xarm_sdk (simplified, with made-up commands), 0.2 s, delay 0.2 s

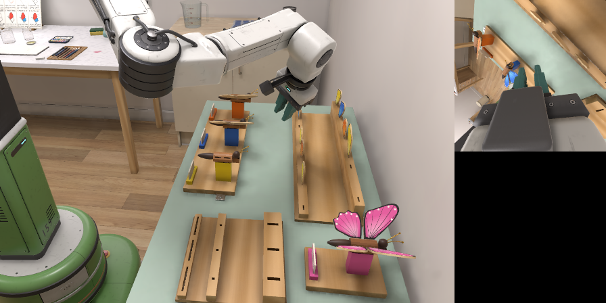R 752 -49 178, -16 43 -89, 61 -67 -43, 20. Base. Camera 630 -910 638, -2 83 -56, 100 2 -2
arm.set_servo_cartesian([751.7, -48.6, 177.9, -153.9, -9.0, 37.9])
arm.set_gripper_position(178)
base.move(0.0, 0.0, 0.0)

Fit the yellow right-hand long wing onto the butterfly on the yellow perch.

arm.set_servo_cartesian([810.2, -54.2, 181.8, -164.4, -6.9, 54.0])
